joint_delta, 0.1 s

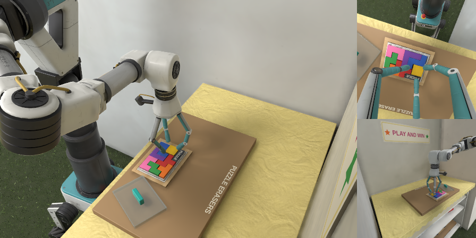R joints 88 36 -105 127 77 -78 23, 442 -56 66, 0 0 -100, 34 94 0, 42, tips 0 -28 199, 24 14 199, -23 13 199. Torso joints 376. Camera 785 -675 800, -33 67 -66, 91 41 -4

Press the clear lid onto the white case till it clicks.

R506548501523502497493497t500502500i498498500m502499500
